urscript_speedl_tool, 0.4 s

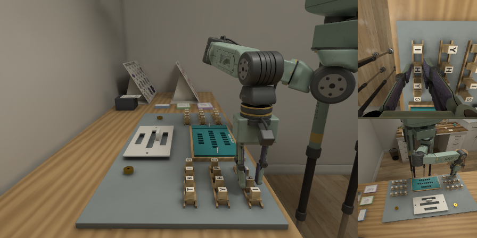R 161 284 457, 0 100 0, -100 0 3, 28. Base. Camera 340, 0 30 95, 100 2 0

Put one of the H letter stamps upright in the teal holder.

speedl(in_tool([0.000, 0.001, 0.001, 0.00, 0.00, 0.00]), a=5)
rq_move(226)
set_base([0.000, 0.000, 0.000])
